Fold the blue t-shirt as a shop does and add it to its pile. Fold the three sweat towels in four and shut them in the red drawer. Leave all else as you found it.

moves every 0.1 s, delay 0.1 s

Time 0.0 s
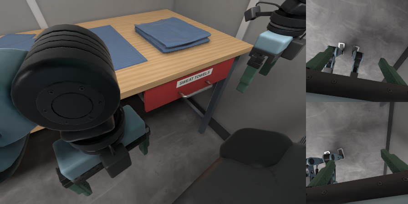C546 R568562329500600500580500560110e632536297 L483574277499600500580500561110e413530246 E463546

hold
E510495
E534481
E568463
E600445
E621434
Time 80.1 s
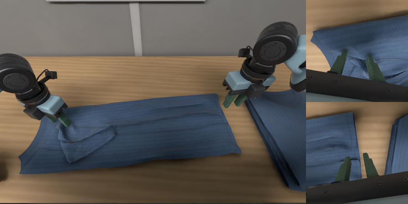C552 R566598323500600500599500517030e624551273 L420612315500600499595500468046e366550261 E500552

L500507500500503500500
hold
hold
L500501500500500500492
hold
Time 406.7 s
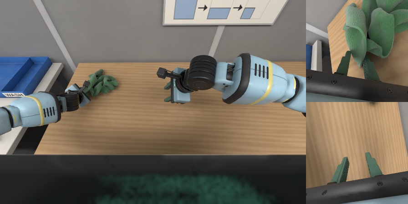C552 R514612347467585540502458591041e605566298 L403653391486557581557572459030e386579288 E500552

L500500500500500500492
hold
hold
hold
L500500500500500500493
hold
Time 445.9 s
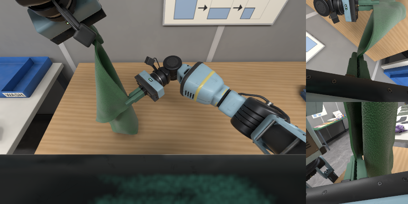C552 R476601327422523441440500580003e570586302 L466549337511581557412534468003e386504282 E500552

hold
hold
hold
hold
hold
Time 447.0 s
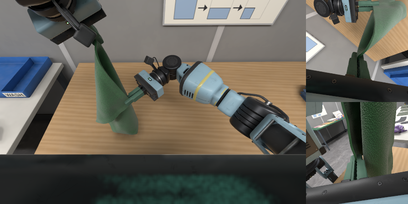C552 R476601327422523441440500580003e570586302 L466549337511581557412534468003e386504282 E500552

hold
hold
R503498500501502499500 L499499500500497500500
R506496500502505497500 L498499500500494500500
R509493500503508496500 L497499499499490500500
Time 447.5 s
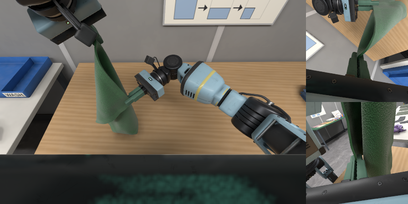C552 R477600327421525445443500582003e574586301 L465548337509581557413535464003e387503283 E500552

R511491500504509495500 L495499498499487499500
R512491500505510494500e532490498 L494499498499486499500
R512490500505511494500 L494499499498486499500
R512490500504511495500 L494499499498485499500
R513490500504510495500 L494499498499485499500e511490500
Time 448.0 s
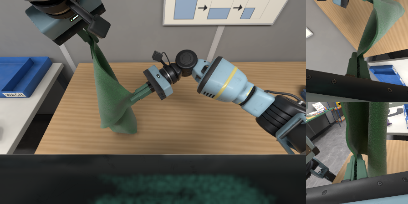C552 R484595327415539465461498592003e590581299 L462548336494583555428535440003e391500284 E500552

R513491500505510494500 L494499498499485500500
R512490500505511494500 L494498498498485499500
R512490501505511494500 L494499498498486499500
R512490500504510493500 L494499498499487499500
R511488498504508491500 L494499496499488498500
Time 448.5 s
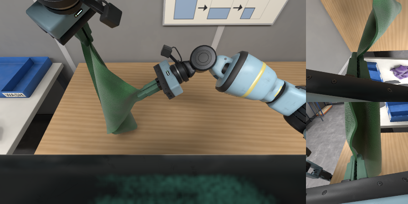C552 R490589327416552485478493597003e602573297 L459547335482585550447535423003e395496284 E500552

R510486497505506489500 L494499494499490497500
R509486497505506488500e508467505 L494500493499491497500
R509486497505506487500 L494500493499491497500
R509485497505506487500 L494500493499491497500
R509485496505506488500 L494499494499491497500
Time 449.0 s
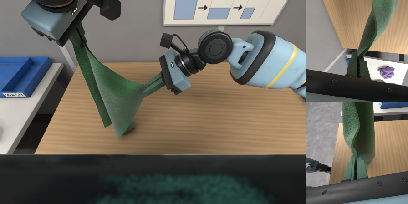C552 R495582326427569498486488598003e606556300 L456547331479586546461536415003e394496283 E500552

R509486496505506488500 L494499494499491497500
R510485497505507488500 L494499493499491497500
R510485497505506487500 L494500493499491497500
R510485496505506487500 L494500493499491497500e498497495
R509484496505506488500 L494500493499491497500
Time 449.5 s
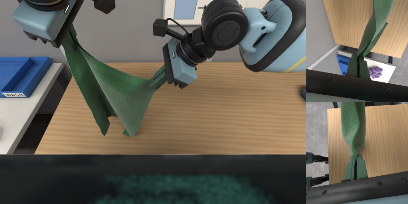C552 R500574324446583512494482598003e605542301 L453547328476588541478536409003e393495281 E500552

R508482495505506488500 L495499492500492497500
R507482494504505487500 L495501491500494497500
R505481493505505487500 L495501489500496497500
R504480492505505487500 L495501488500497497500
R504480492505505487500 L495501489500496497500
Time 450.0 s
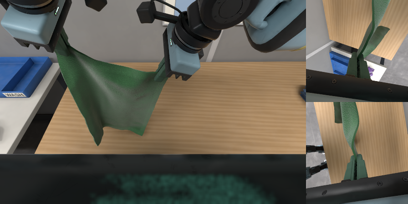C552 R504562320471592526499473596003e598527303 L450547322478590538490537408003e389496278 E500552

R504479492505505487500 L495501489500496497500
R505479493505505487500 L495501489500497497500
R505479493505505488500 L495501489500497497500
R504480492505505488500 L495501489500496497500
R503484493504504490500e483475494 L496500491500497497500
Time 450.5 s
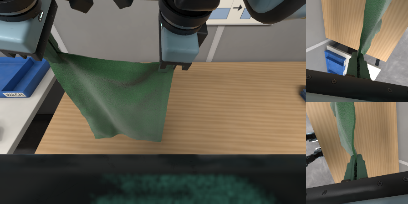C552 R506552316493593535500465594003e587511302 L447548317480591537497537407003e384497275 E500552

R503488495503503493500 L497500494500498498500
R502494498502501496500 L498500497
R501498500
hold
hold
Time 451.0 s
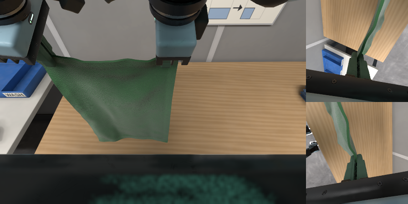C552 R507549315500593537500463593003e583506300 L446548315481591537500537407003e383498273 E500552

hold
hold
hold
hold
hold
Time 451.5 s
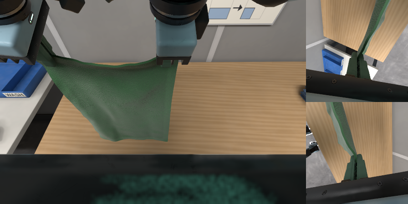C552 R507549315500593538500462593003e584506300 L446548315481591537500537407003e383498273 E500552

hold
R500501498 L500502498
R501503496 L499503495
R501505494 L499505493e498499497
R501506492 L499506492e498499497
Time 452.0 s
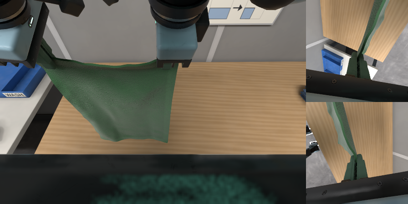C552 R507550313500593538500462593003e584506300 L446549313481591537499537407003e382498272 E500552

R501507493 L499507494e498501498
R501508497 L499508497e498502500
R501511503 L499510502e499503503
R500512508 L499512508
R500515516 L500515516
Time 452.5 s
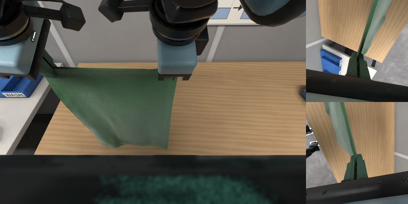C552 R508555313500593538500462593003e584509301 L446554313481591537500537407003e382499273 E500552

R500517523 L500518523
R500517527 L500518527
R500516529 L500516529
R500515529e501510503 L499514529e506506512
R500514529 L499514529e507505511
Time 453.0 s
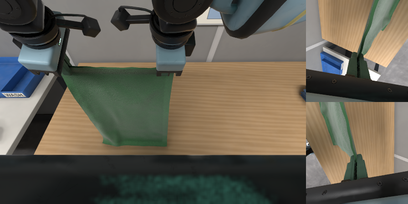C552 R508564327500593537500463593003e585516304 L446563327481591536500537407003e384504281 E500552

R499514528500500500500 L500515528
R499517528 L500518528499500500500
R499518528499500500500 L499518528
R500518527 L500518527499500500500
R500518526499500500500 L500518526
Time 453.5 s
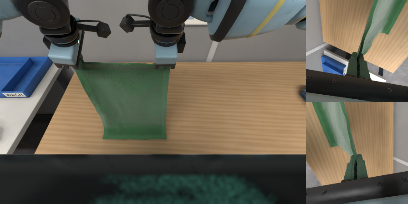C552 R508573343500593536500464593003e583523307 L446573343481592535500535406003e389509288 E500552

R500518526499500500500 L500518526499500500500
R500520526499500501500 L500520525498500500500e510509513
R499522524499500501500 L500522524e511509513
R499522523499501500500 L500522523499499500500e510512513
R500521523499501500500 L500522523499500499500e510513512
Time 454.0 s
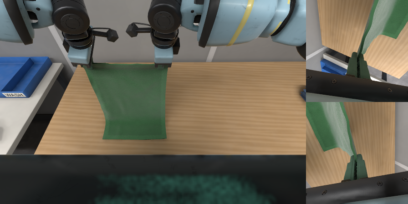C552 R508584356500594533500467594003e579531310 L446584356481593532500533405003e395515296 E500552

R500522523499500500500 L499523522499500499500
R500523523499500500500 L500523522499500500500
R500524523499500500500 L500524522
R499523523 L500523523
R499523522e488511503 L500523522500500500500
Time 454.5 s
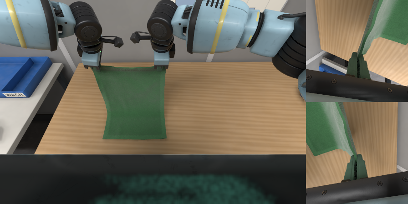C552 R508598370500595531500469595003e573539312 L446598370481593530500531405003e401523303 E500552

R499524521e487512502 L500523522
R500523522e486514502 L500524522
R500523523e484515501 L500522522
R500525522 L500525522
R500524521 L500523521
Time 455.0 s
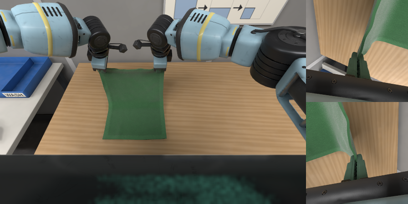C552 R508610380500595531500469595003e565547313 L446609381481593530500530405003e409533308 E500552

R499519517 L500519517
R499513512 L500514512
R500506506 L500507506
hold
hold
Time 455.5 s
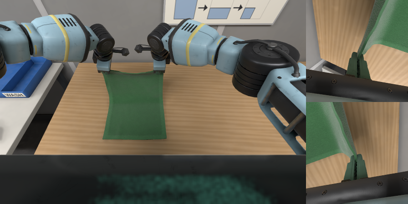C552 R508616386500595531500469595003e559552312 L446616386481593530500531405003e414539310 E500552

hold
R500501500
hold
R500501500 L499500499
hold
